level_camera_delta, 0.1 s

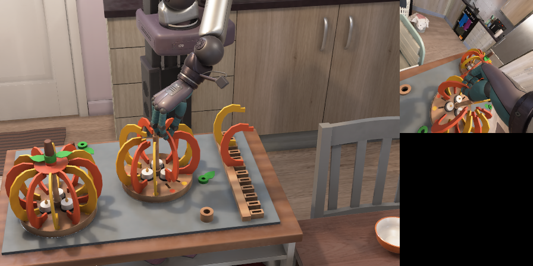R -74 864 1292, -9 99 -6, -81 -11 -57, 1, tips 16 41 124, 22 58 125, 3 57 127, -10 40 66, -22 39 59. Base. Camera 1076, 1 56 83, 100 -1 0

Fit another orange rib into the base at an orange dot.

R500513501500500500499t500509497i500495498m500496499r500500500l500500500
